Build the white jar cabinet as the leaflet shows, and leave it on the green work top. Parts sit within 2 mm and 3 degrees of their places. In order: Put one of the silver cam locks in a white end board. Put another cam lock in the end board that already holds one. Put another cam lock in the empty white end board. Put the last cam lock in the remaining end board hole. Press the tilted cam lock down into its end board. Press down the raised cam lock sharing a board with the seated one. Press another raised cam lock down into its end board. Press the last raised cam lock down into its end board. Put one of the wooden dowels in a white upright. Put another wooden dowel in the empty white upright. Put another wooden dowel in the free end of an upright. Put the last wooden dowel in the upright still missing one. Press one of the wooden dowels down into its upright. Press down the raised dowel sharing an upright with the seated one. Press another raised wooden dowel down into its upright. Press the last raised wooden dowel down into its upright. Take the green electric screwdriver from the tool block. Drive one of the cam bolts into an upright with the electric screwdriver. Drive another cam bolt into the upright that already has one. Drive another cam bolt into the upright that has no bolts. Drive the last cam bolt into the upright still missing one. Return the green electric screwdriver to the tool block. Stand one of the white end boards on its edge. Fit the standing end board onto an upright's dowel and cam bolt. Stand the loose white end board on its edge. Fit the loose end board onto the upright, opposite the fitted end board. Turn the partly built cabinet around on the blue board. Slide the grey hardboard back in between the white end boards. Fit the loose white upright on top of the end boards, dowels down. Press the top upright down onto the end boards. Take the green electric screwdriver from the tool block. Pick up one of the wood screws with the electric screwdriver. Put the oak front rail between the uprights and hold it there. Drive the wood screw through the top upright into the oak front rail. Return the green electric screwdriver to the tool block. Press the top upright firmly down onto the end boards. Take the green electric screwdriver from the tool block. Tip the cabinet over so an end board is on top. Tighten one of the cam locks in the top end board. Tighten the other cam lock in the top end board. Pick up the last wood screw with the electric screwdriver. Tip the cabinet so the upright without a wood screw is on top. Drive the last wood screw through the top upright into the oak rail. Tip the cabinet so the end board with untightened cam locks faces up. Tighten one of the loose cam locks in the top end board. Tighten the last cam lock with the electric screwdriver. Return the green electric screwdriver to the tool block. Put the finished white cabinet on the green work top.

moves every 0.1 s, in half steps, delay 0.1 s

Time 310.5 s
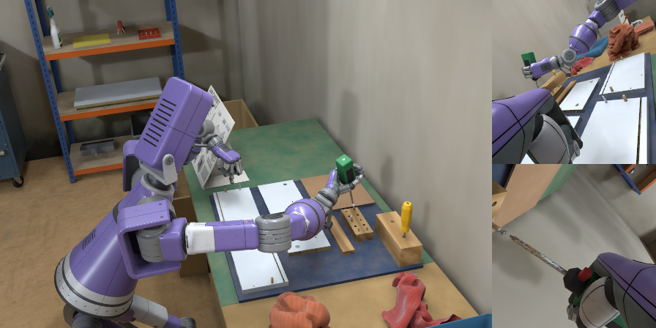C529 R582737647596482521477485596000t514544620i518557620m503547621r488553619e507721552 L473760687515596478422525558000t521456580i518455624m506456574r490460566e393767709

R500500500
R502504501
R502508501
R502510501
R503510503
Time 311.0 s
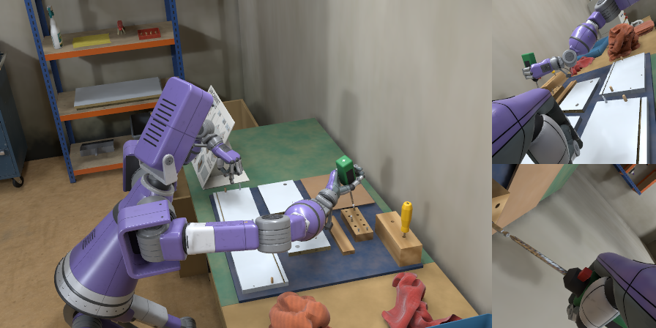C529 R582738647596482521477485596000t514544620i518557620m503547621r488553619e507722553 L473760687515596478422525558000t521456580i518455624m506456574r490460566e393767709

R502510504497500500500t503535477m502494497r500499500
R500510503
hold
R502508501500500500500
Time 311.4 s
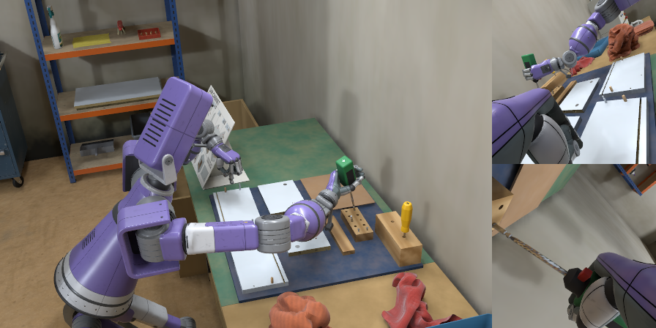C529 R582739647596482521477486596000t514544619i518557620m504548621r488553619e507722553 L473760687515596478422525558000t521456580i518455624m506456574r490460566e393767709

hold
R499500502
R497494500499500502500
R503494505493500505500
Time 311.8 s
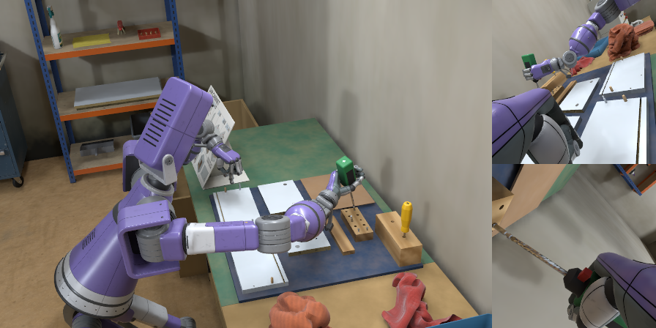C529 R582739647596482521477486596000t514544619i518557620m504548621r488553619e507723553 L473760687515596478422525558000t521456580i518455624m506456574r490460566e393767709

R511492512491500508500
R514492517488500511500
R515496520487500513500
R518498520484500513500
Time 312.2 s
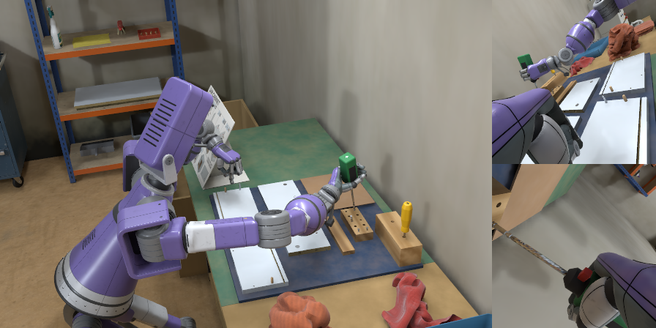C529 R584739650597489522477491597000t514544619i518557620m504548621r488553619e507720555 L473760687515596478422525558000t521456580i518455624m506456574r490460566e393767709

R518496520483500514500
R518496520484500516500
R516496521486500514500
R514494517488500511500
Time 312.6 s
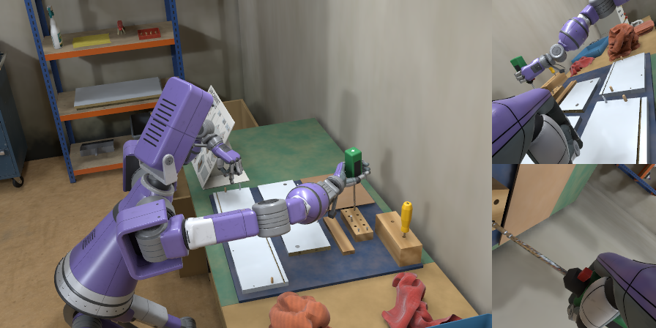C529 R588739654597501522478500597000t514544619i518557620m504548621r488553619e506715561 L473760687515596478422525558000t521456580i518455624m506456574r490460566e393767709

R510486510491500508500
R505480504
R502474501
R500482500
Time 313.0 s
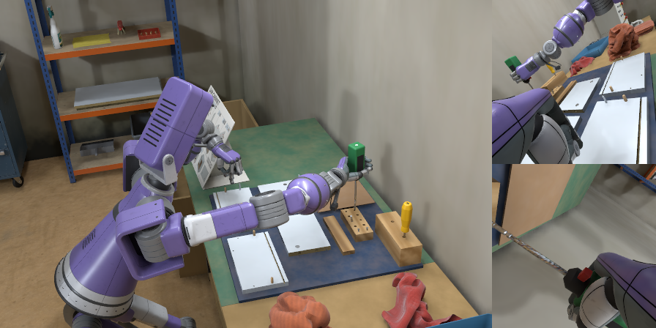C529 R590736657597506522477504597000t514544619i518557620m504548621r488553619e505711566 L473760687515596478422525558000t521456580i518455624m506456574r490460566e393767710

hold
hold
hold
R500478500
R500458500
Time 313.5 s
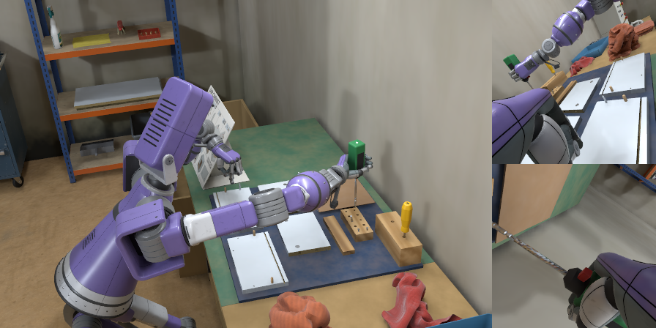C529 R590735657597506522477504597000t514544619i518557620m504548621r488553619e505710566 L473760687515596478422525558000t521456580i518455624m506456574r490460566e393767709

R500446500
R498456499
R500472500
hold
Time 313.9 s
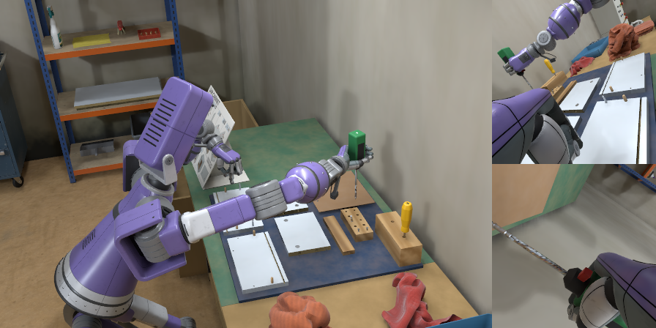C529 R590725657597506522477504597000t514544619i518557620m504548621r488553619e503704566 L473760687515596478422525558000t521456580i518455624m506456574r490460566e393767709

R500498500
hold
R498496499
R498484499e491474511 L500488500e499488504
R498468499e483448520 L500472500e494466508
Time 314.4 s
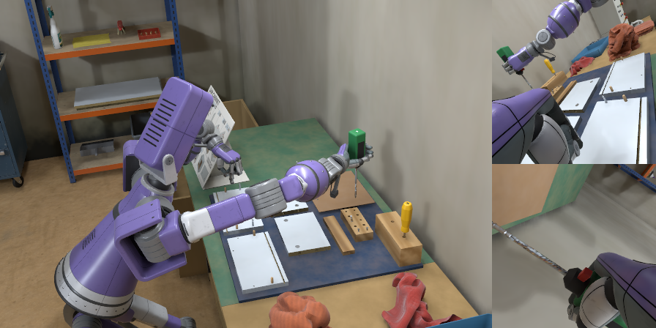C529 R590724657597506522477504597000t514544619i518557620m504548621r488553619e503703566 L473760687515596478422525558000t521456580i518455624m506456574r490460566e393767709

R497452500e481436523 L498458499e491448508
R499456502e485446519 L498458499e489448504
R500470500e490462515 L500468500e490458502
R503492500e495482509 Le493476502
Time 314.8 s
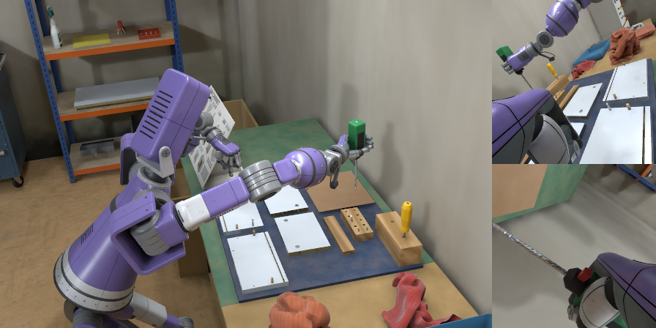C529 R590715657597506522477504597000t514544619i518557620m504548621r488553619e500691570 L473751686515596478423525558000t521456580i518455624m506456574r490460566e392758711

R500504500e499496507
Re500500500
hold
hold
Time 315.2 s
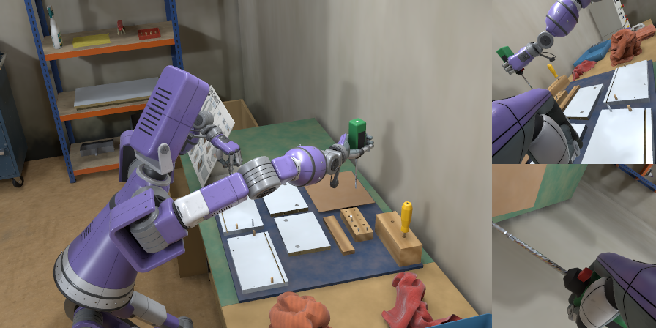C529 R590715657597506522477504597000t514544619i518557620m504548621r488553619e499689571 L473750687515596478422525558000t521456580i518455624m506456574r490460566e391755711

hold
B500497500
B500491500
B500484501
B500478501
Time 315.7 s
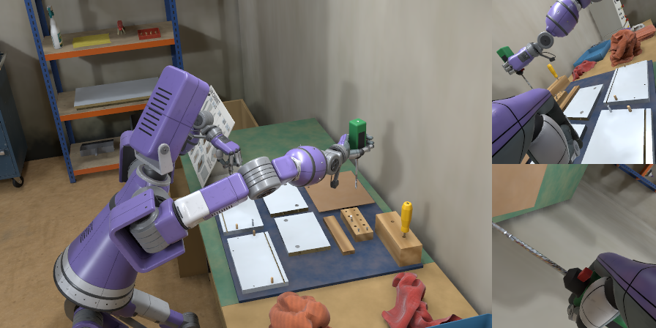C529 R590716656597506522477504597000t514544619i518557620m504548621r488553619e500689570 L473751686515596478422525558000t521456580i518455624m506456574r490460566e391755710

B500473501
B501469501
B501466501
B501464501
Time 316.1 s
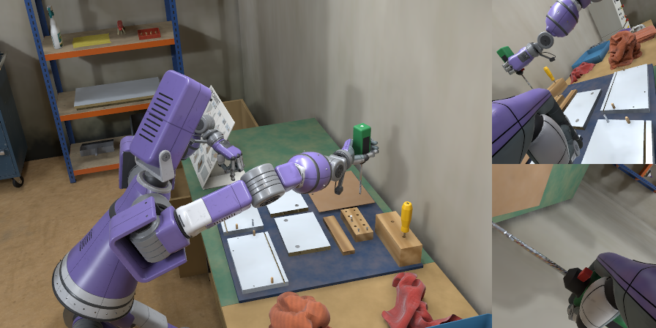C529 R592715646597506523477504597000t514544619i518557620m504548621r488553619e502689559 L475750675515596478422525558000t521456580i518455624m506456574r490460566e393755699

B500464501
B500466501
B500470501
B500474501
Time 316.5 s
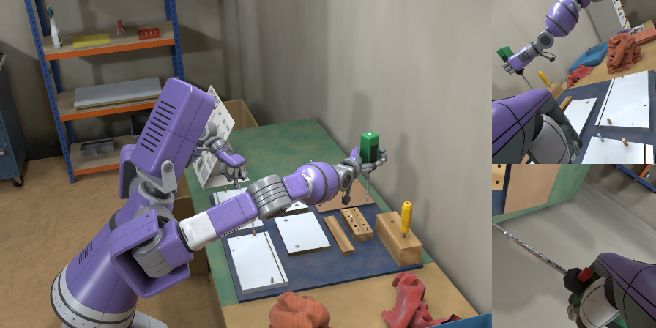C529 R596715631597506523477504597000t514544619i518557620m504548621r488553619e505689545 L478750660515596478422525558000t521456580i518455624m506456574r490460566e396755685

B500479501
B500485501
B500492500
hold
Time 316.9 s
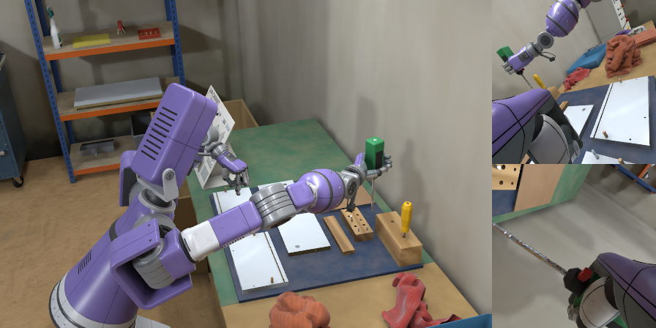C529 R597715622597506523477504597000t514544619i518557620m504548621r488553619e507689536 L480750651515596478422525557000t521456580i518455624m506456574r490460566e398755676

hold
L500500500
hold
Rt504535478m501494497r500498499
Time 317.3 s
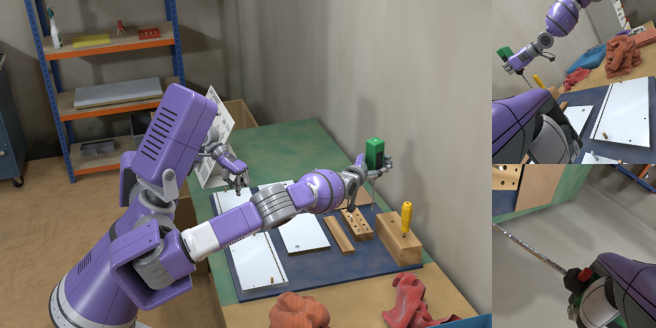C529 R597716622597506523477504597000t514544619i518557620m504548621r488553619e507689536 L480750651515596478422525557000t521456580i518455624m506456574r490460566e398755675

hold
hold
R476502488499490502500e509498458 L506500474498510499500
R448504475499480502500m501493496r500499500e516500415 L513502443498520499500
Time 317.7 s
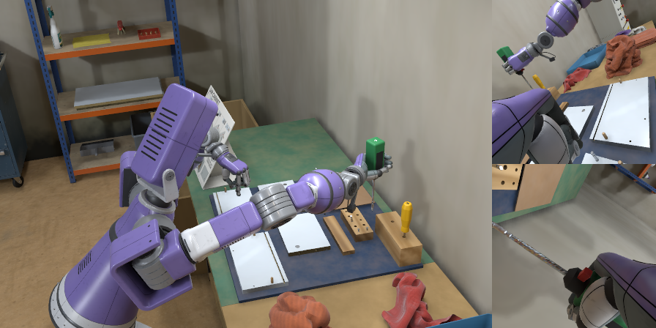C529 R597715622597506524476504597000t514544619i518557620m504548621r488553619e507689536 L480750651515596478422525558000t521456580i518455624m506456574r490460566e398755675

R423504461500470500500 L521500416497528497500
R410504458502464501500m500492495 L525502401495532496500
R407502459500462500500i502485495m499489494e505528385 L526502400495534496500
R412500458500464500500 L527502402495534496500
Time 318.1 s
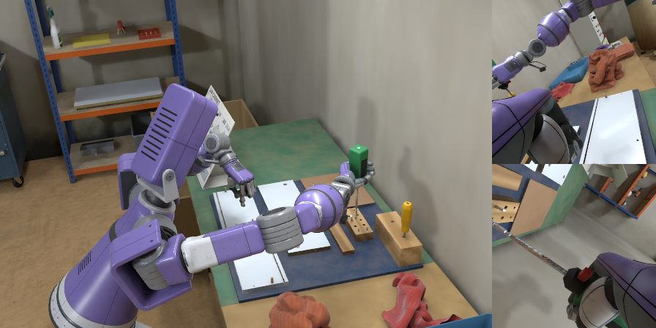C529 R581717615590507544456504590000t515544620i519557620m505548621r488553619e511691515 L485751633511596473436528572000t521456580i518455624m506456574r490460566e404751679

R406502460500462500500m500492496 L525506401494534498500e581502503
R401508459499460502500i499487496r500498499 L528514398493534496500
R401510456499460502500i498488497e474466444 L524540408494530495500
R402508455497460503500t503535478m500491495e478490440 L521570429495522496500
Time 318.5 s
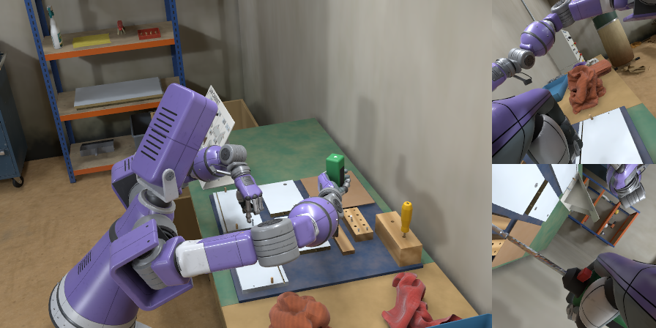C529 R561718608575506566434505575000t515544620i522557621m506548621r488554619e507688499 L490753612505595468456531584000t521456580i518455624m506456574r490460566e421750680

R399508455497458503500i499486495e479500441 L513590451497514497500
R402506458499458502500i499483493m500493496r500499500e481506448 L506590474
R401506459499458502500m502499500e483516449 L502576488500502500500
R402508458499458502500e482514453 L501556493
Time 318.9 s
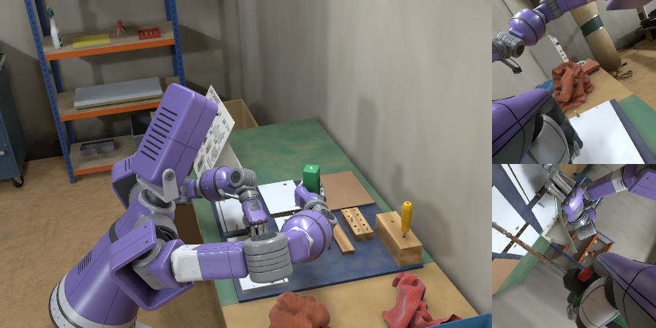C529 R540719599553506584415505553000t515544619i520557621m503547620r488553619e503688486 L492771603504594466464533587000t521456580i518455624m506456574r490460566e425761673

R407508459499460502500m501496499r500498500e484516460 L501536496
R406506460499460502500m501492496e484512466 L500530500
R401506459499458502500e486514470 L499522502
R404506459499460502500e486512473 Li500499500
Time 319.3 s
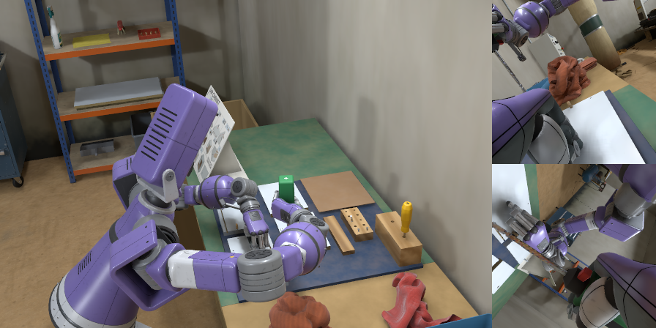C529 R522721592531506595405505531000t515544619i519557620m504549622r487554620e499692477 L493778602504594465464534587000t521456580i518455624m506456574r490460566e422764670

R408508460497460500500m500492496r501496499
R407508461497460500500e490512481
R413526467497462500500e497522487
R431552474499470502500m501496499r500498499
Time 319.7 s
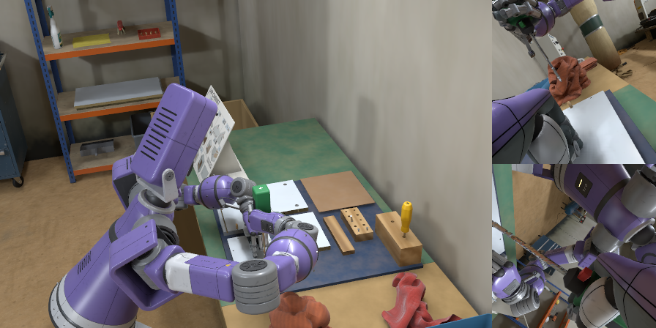C529 R499723583500507600400505500000t515544619i519557620m503548621r488553620e496694471 L493778602504594465464534587000t521456580i518454624m506456574r490460566e422764670

R454564483499480502500
R476562491 Li500499500
R493552496t503534478m502494497
R498544499
